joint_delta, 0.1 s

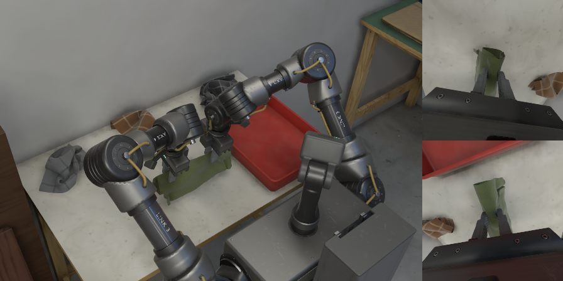R joints 137 8 -106 108 -69 30 104, 464 -50 96, 19 0 -98, -98 5 -19, 21. L joints 137 15 -107 112 -70 29 94, 471 98 98, 19 -1 -98, 98 -5 19, 24. Torso joints 455. Base. Camera -388 659 1212, 56 -46 -69, -61 -79 3

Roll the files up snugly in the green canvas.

R507500504512498482516497 L508504506517500477515497 B500500500
